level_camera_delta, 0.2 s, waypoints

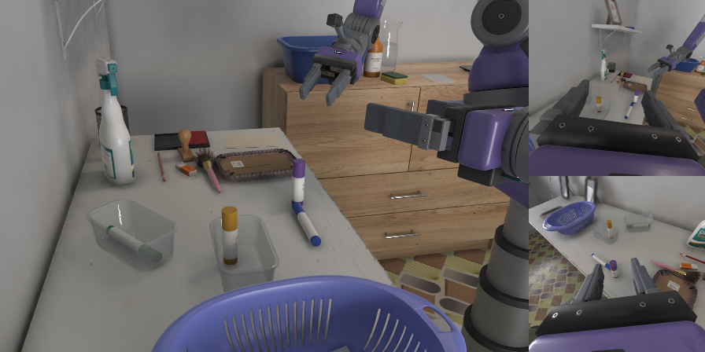R 112 255 956, -49 47 -73, -85 -7 52, 50. L 161 157 503, -58 7 81, 81 12 57, 94. Camera 463, 1 42 91, 100 -1 0

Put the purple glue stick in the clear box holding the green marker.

R497522483512509488500 L500500500
